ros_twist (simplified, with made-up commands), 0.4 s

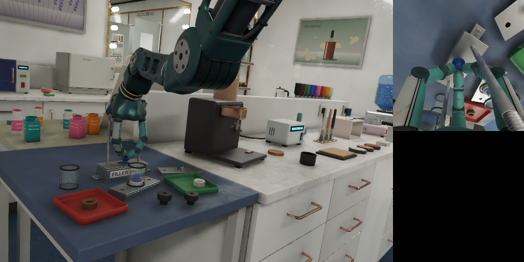R 489 -373 939, 0 -1 -100, -87 49 0, 5, tips 0 -15 151, 14 8 151, -2 1 145. Camera 104 344 1160, 26 -95 -18, -95 -28 11

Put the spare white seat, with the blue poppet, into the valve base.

twist: {linear: {x: 0.003, y: -0.013, z: 0.003}, angular: {x: 0.00, y: 0.00, z: 0.00}}
gripper: {position: 0.016}
thumb: {thumb_x: 0.000, thumb_y: -0.008, thumb_z: 0.004}
index: {index_x: 0.004, index_y: 0.003, index_z: 0.003}
middle: {middle_x: -0.023, middle_y: 0.016, middle_z: 0.012}
